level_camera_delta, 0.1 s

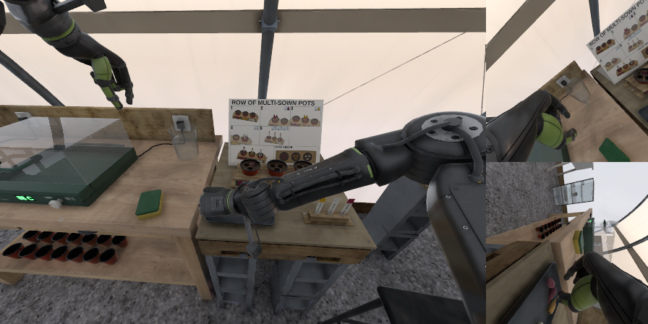R -84 410 334, -9 72 69, -99 0 -12, 12, tips 15 28 124, 15 65 125, 7 44 74, -10 40 66, -21 40 59. L -296 112 413, 0 100 0, -6 0 -100, 12, tips 15 -28 125, 15 -66 125, 6 -44 74, -10 -40 66, -22 -39 59. Base. Camera 461, 0 59 81, 100 0 0

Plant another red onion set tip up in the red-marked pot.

R500501500504496501501t500500500i500501500m500500499r500500500l500500499 L500500500500500500501t500500500i499499500m500500500r500500500l500500500 B500500500
